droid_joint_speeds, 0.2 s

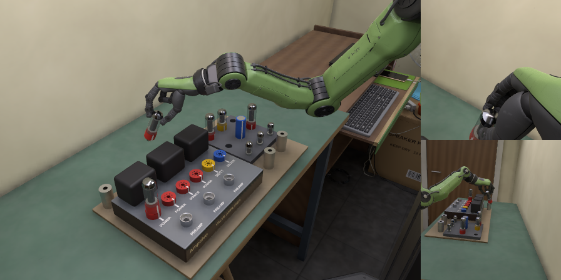R joints 14 28 108 -63 49, 608 -345 185, 50 1 -87, 72 -57 40, 22, tips 16 27 124, 24 64 126, 6 63 125, -10 42 56. Torso joints 754. Base. Camera 635 435 653, -17 -80 -58, -98 22 -1

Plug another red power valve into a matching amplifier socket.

[0.58, -0.55, 0.02, -0.77, -0.58, 0.93, -0.005, 0.001, -0.005, 0.000, 0.000, 0.000, 0.000, 0.000, 0.000, 0.000, 0.005, -0.001, 0.000, 0.000, 0.000, 0.00]
